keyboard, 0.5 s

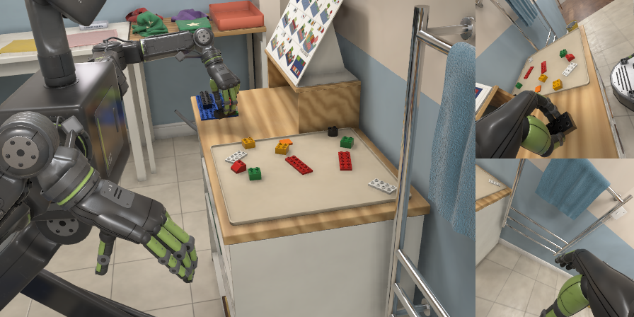R -153 436 536, 0 100 0, 100 0 0, 96, tips 15 -12 123, 21 106 124, 4 106 125, -13 107 122, -28 104 102. L -84 606 1490, 0 100 -1, -60 1 80, 25, tips 15 -28 124, 23 -68 125, 6 -68 125, -10 -41 57, -21 -40 52. Base. Camera 679, -3 47 88, 100 6 0

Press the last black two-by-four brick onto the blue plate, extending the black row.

L> a39 f3 w84 q48 x15 ring -1 -2 -2
